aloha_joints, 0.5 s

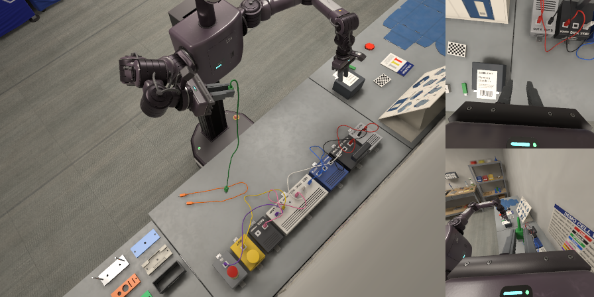R joints 159 39 -136 48 -58 97 -109, 510 -284 755, 25 88 -41, 96 -27 0, 15. L joints 85 74 -78 96 -83 -6 -69, 515 408 214, 25 1 -97, 0 -100 -1, 29. Torso joints 760. Base. Camera 945 -600 1438, -40 24 -88, 67 74 -10
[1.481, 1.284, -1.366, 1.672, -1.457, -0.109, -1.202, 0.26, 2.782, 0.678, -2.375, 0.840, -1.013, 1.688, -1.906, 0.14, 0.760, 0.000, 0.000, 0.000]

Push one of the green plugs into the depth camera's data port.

[1.485, 1.277, -1.365, 1.680, -1.464, -0.113, -1.187, 0.26, 2.782, 0.683, -2.392, 0.834, -1.000, 1.703, -1.906, 0.00, 0.760, 0.002, 0.109, 0.001]
